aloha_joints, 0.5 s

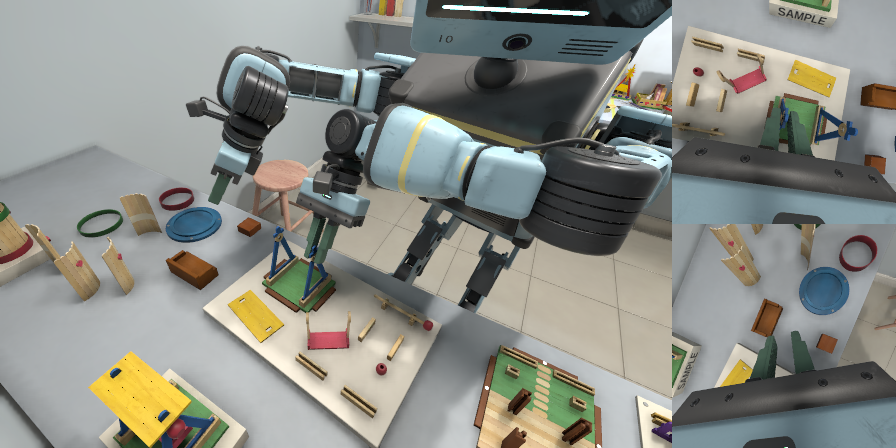R joints 134 48 -88 108 -109 104 99, 566 -296 974, 36 -34 -87, -69 -73 0, 21. L joints 136 -1 -96 94 -106 90 103, 515 -77 928, 50 7 -87, 14 -99 0, 12. Torso joints 327. Base. Camera 784 217 1326, -57 -52 -64, -69 72 2
[2.376, -0.019, -1.667, 1.636, -1.850, 1.567, 1.801, 0.11, 2.332, 0.829, -1.533, 1.888, -1.909, 1.814, 1.728, 0.19, 0.327, 0.000, 0.000, 0.000]

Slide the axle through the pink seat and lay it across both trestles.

[2.383, -0.019, -1.660, 1.639, -1.842, 1.575, 1.802, 0.19, 2.332, 0.830, -1.533, 1.889, -1.909, 1.814, 1.729, 0.19, 0.327, 0.000, 0.000, 0.000]
